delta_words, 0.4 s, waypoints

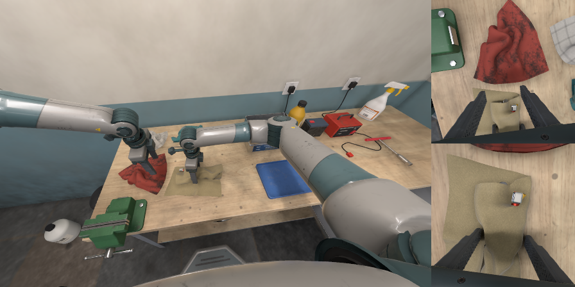R -99 663 385, 0 100 0, 4 0 100, 89. L -272 537 355, -1 100 9, -14 -9 99, 69. Base. Head -8 48. Camera 1578, 0 75 67, 100 0 0

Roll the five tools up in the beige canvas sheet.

R away 1 tipaway 0 close 7 L right 0 B500500500
